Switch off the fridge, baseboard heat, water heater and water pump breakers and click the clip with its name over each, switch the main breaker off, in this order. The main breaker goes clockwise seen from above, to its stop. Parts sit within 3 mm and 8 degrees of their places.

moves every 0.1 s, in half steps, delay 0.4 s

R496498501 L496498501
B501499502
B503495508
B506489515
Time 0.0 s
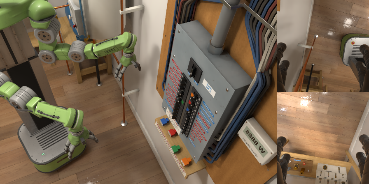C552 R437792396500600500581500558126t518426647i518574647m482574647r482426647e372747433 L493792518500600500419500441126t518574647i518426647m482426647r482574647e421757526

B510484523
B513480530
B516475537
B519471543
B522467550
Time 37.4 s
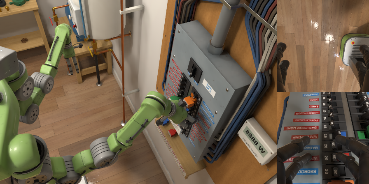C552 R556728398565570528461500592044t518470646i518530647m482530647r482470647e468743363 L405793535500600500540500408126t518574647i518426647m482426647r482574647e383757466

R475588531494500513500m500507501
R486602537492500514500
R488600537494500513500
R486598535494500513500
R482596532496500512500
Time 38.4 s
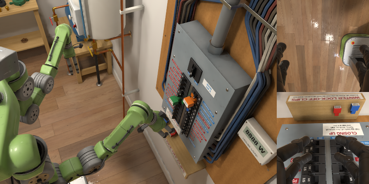C552 R537769408553582522462500592044t518470646i518530647m482529646r482470647e452766365 L405792534500600500540500408126t518574647i518426647m482426647r482574647e383757466

R488596535495498510500
R495594532496498512500
R509592529497500510500e509506512
R527586526e515502511
R534572521
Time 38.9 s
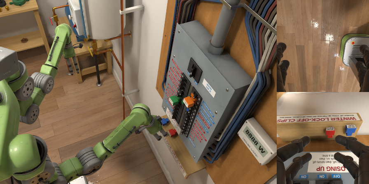C552 R534797419543588518461500592044t518470646i518530647m482529646r482470647e450775368 L405792534500600500540500408126t518574647i518426647m482426647r482574647e383757466

R531552514
R522528507
R509510501
hold
hold
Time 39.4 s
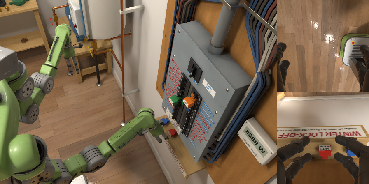C552 R540818426539591516462500592044t518470646i518530647m482529646r482470647e454776372 L405792534500600500540500408126t518574647i518426647m482426647r482574647e383757466

hold
hold
R509502501501500497500t500502500i500498500m500499500r500502500
R515504507502500495500t500507500i500492500m500493500r500508500
R518502508502500495500t500511500i500488500m500489500r500512500
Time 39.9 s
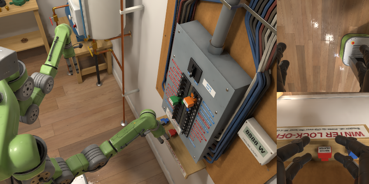C552 R541820427539590516461500592044t518470646i518530647m482529646r482470647e455776372 L405792534500600500540500408126t518574647i518426647m482426647r482574647e383757466

R518502508504500494500t500511500i500488500m500489500r500512500
R518504508503500492500t500508500m500492500
R517504506503500492500t500508497i500487495m500488496r500513495
R515502507504500494500t500501500i500498500m500499500r500502500
R515504507502500495500t500501500i500498500m500499500r500502500
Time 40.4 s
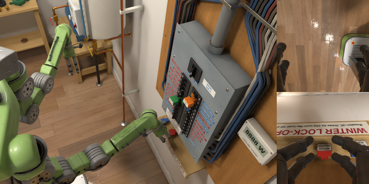C552 R546821429542589518461500592023t518481646i518520647m482520646r482480647e456776373 L405792534500600500540500408126t518574647i518426647m482426647r482574647e383757466

R515506507502500495500t500512496i500484493m500484493r500516493
R510510505502500495500t500500501i500500501m500501501r500500501
R507508502t500502500i500496499m500496499r500504499
R502512499t500510495i500485493m500485493r500516492
R492506495t500498501i500505502m500503502r500495502
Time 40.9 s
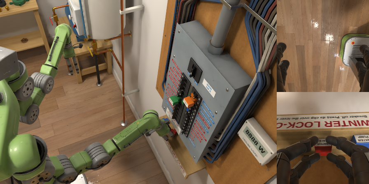C552 R550822431547586520462500592011t518486646i518512646m482514645r482487646e458775374 L405792534500600500540500408126t518574647i518426647m482426647r482574647e383757466

R481502490
R479498489
R478502487m500505502r500495502
R479502489r500496502
R479502491t500497500i500504500m500507501r500493501
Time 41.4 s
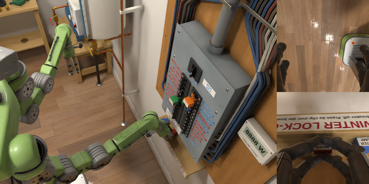C552 R550825431549585520462500592004t518489645i518509645m482509645r482491645e457777374 L405792534500600500540500408126t518574647i518426647m482426647r482574647e383757466

R486492492t500491500i500509500m500513501r500486501
R492482495t500486500i500514500m500514500r500485500
R489480494498500505500t500487501i500514501m500512500r500487500
R485486493497500508500t500492500i500510500
R484488491497500508500r500497500
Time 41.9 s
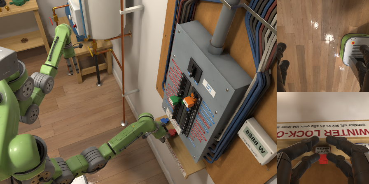C552 R545824429549585520462500592016t518484646i518516646m482518647r482482647e452780371 L405792534500600500540500408126t518574647i518426647m482426647r482574647e383757466

R481490490495500510500
R481492490495500510500
R484492491497500510500
hold
R497498497
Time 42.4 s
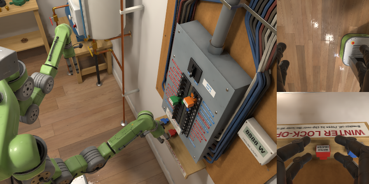C552 R542821428544588518461500592043t518471646i518529646m482529647r482470647e452779371 L405792534500600500540500408126t518574647i518426647m482426647r482574647e383757466

hold
hold
R509500501501500497500t500502500i500498500m500497499r500504499
R519502505502500495500t500508500i500492500m500491500r500509500
R522504507502500495500t500511500i500488500m500488500r500512500
R523504509502500493500t500511500i500488500m500488500r500512500
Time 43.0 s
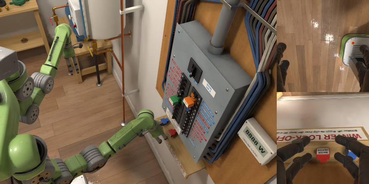C552 R539820427539590517462500592043t518471646i518530646m482529647r482470647e453777372 L405792534500600500540500408126t518574647i518426647m482426647r482574647e383757466

R523504509502500493500t500505500i500495500m500499499r500502499
R523502509503500492500t500509497i500487496m500487495r500514495
R522504507504500494500t500501500i500498500m500498500r500503500
R521506505504500494500t500502501i500497501m500498501r500502501
R519504504502500495500t500502500i500497499m500498500r500502500
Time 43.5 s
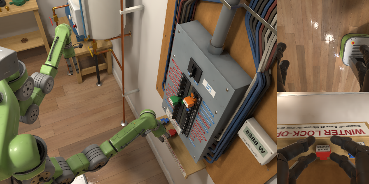C552 R545821429543588518462500592020t518483646i518518647m482517647r482482647e456776373 L405792534500600500540500408126t518574647i518426647m482426647r482574647e383757466

R511508502500498496500t500516493i500477489m500478490r500522489
R507510502t500502499i500496499m500497499r500503499
R502512499t500508497i500488495m500489495r500512495
R493506494t500495503i500508504m500507504r500493504
R484502491m500506503
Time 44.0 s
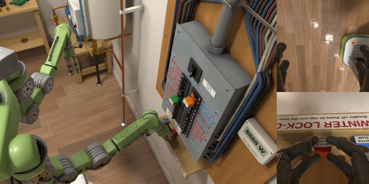C552 R551823432547586520461500592007t518488646i518511645m482512645r482489645e458776375 L405792534500600500540500408126t518574647i518426647m482426647r482574647e383757466

R479500489r500493503
R479502489m500505502r500495502
R479502489t500499500r500495501
R481502490t500497500i500503500m500506501r500493501
R486494492t500492500i500509500m500512501r500487501
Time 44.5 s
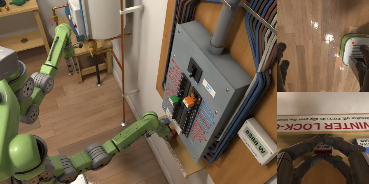C552 R549825431548585520461500592006t518488646i518510646m482510645r482491646e456778373 L405792534500600500540500408126t518574647i518426647m482426647r482574647e383757466

R490484495t500487500i500514500m500519500r500482500
R490482495500500504500t500486500i500515500m500515500
R485486493498500507500i500510500m500508500r500492500
R483486489497500508500m500502500r500498500
R481490490495500510500
